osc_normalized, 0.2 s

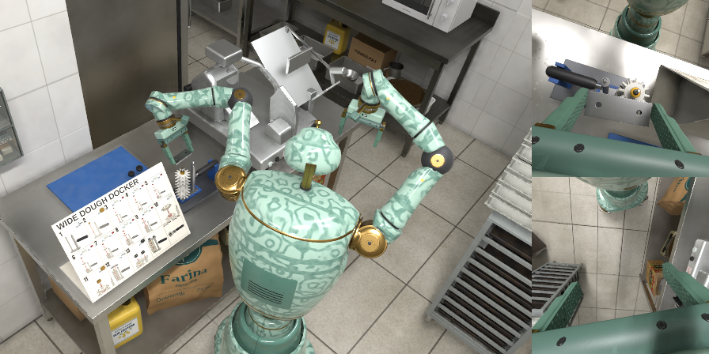R 338 -84 458, 0 0 -100, 0 100 0, 110. L 198 503 210, -12 -50 -86, -98 22 0, 86. Base. Camera -979 -215 1498, 67 22 -71, 40 -91 11

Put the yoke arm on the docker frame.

[0.000, 0.000, 0.000, 0.000, 0.000, 0.000, -1.00, -0.006, -0.015, 0.000, -0.001, 0.000, -0.015, -0.46, 0.000, 0.000, 0.000]
